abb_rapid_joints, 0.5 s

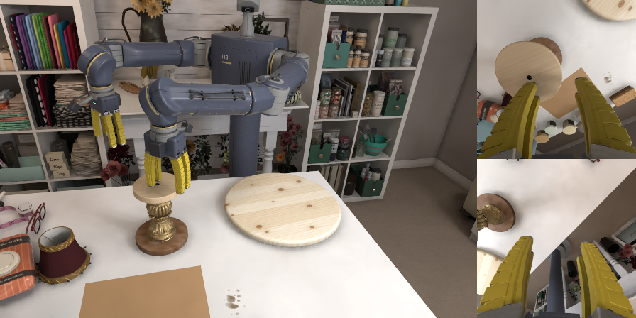R joints 95 20 -87 70 -128 119 -155, 709 -118 241, 0 0 -100, -26 -97 0, 80. L joints 91 15 -78 44 -141 123 -6, 791 190 219, 0 0 -100, -14 99 0, 66. Camera 1357 701 710, -77 -42 -48, -49 87 4
T_ROB_R: MoveAbsJ [95.5,20.0,-86.6,69.8,-127.6,119.3,-155.3], vmax, fine, tool0;
T_ROB_R: g_MoveTo 80.5;
T_ROB_L: MoveAbsJ [91.0,15.0,-78.3,44.0,-140.7,122.7,-5.9], vmax, fine, tool0;
T_ROB_L: g_MoveTo 66.0;

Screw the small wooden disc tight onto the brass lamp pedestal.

T_ROB_R: g_MoveTo 80.1;
T_ROB_L: MoveAbsJ [90.6,14.2,-77.6,45.4,-141.6,123.6,49.1], vmax, fine, tool0;
T_ROB_L: g_MoveTo 65.5;
